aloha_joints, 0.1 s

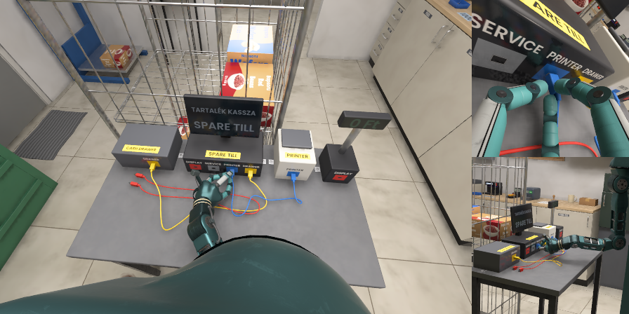R joints -46 -11 108 -38 -34 133, 467 166 46, 91 -29 -29, -24 -95 20, 10, tips 0 -13 152, 13 7 153, -11 7 152. Torso joints 639. Base. Head 17 54. Camera 99 22 724, 56 17 -81, 29 -96 0
[-0.803, -0.200, 1.883, -0.662, -0.599, 2.317, 0.07, 0.000, -0.013, 0.152, 0.013, 0.007, 0.153, -0.011, 0.007, 0.152, 0.639, 0.000, 0.000, 0.000, 0.299, 0.949]

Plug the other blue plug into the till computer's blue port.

[-0.799, -0.197, 1.877, -0.660, -0.594, 2.315, 0.06, 0.000, -0.008, 0.152, 0.012, 0.007, 0.153, -0.014, 0.008, 0.153, 0.639, 0.000, 0.000, -0.001, 0.300, 0.949]
